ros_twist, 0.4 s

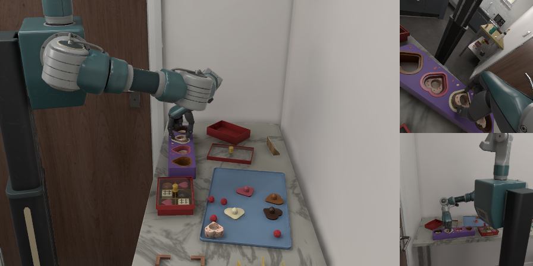R 416 156 62, 0 0 -100, -99 14 0, 25, tips 15 19 124, 15 73 126, 7 45 64, -10 43 57, -22 41 53. Base. Camera 97 -1210 716, 25 87 -42, 96 -27 1

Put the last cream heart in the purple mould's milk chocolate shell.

twist: {linear: {x: 0.000, y: 0.000, z: 0.000}, angular: {x: 0.00, y: 0.00, z: 0.00}}
gripper: {position: 0.036}
thumb: {thumb_x: 0.000, thumb_y: -0.016, thumb_z: 0.000}
index: {index_x: 0.000, index_y: 0.019, index_z: 0.000}
middle: {middle_x: 0.000, middle_y: 0.000, middle_z: 0.016}
ring: {ring_x: 0.000, ring_y: -0.006, ring_z: 0.010}
little: {little_x: 0.001, little_y: -0.006, little_z: 0.007}
cmd_vel: {linear: {x: 0.000, y: 0.000}, angular: {z: 0.000}}
